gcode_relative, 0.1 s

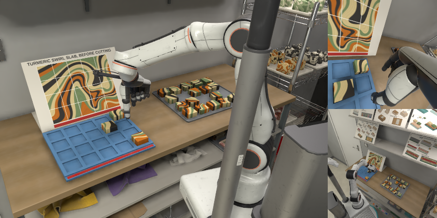R 513 290 95, -1 0 -100, 89 -46 -1, 52, tips 21 16 177, 21 117 178, 9 62 105, -14 57 93, -30 55 84. Base. Camera -507 507 724, 80 -29 -52, -32 -95 4

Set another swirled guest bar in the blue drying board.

G91 G1 X3.4 Y-23.8 Z-0.4 A0.0 B0.0 C0.0 S52.4
M100 (ring) -1.0 -0.1 0.8
